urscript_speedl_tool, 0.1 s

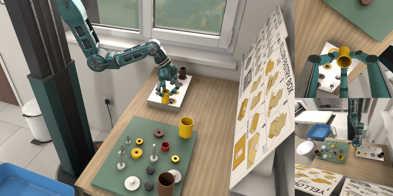R 88 680 921, -1 100 0, -95 -1 32, 34, tips 0 -25 152, 22 13 152, -22 13 152. Base. Camera 810, 0 61 79, 100 1 0

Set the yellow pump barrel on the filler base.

speedl(in_tool([-0.145, -0.068, 0.014, -0.02, 0.01, -0.54]), a=5)
rq_move(222)
set_thumb([0.000, 0.000, 0.000])
set_index([0.000, 0.000, 0.000])
set_middle([0.000, 0.000, 0.000])
set_base([0.000, 0.000, 0.00])
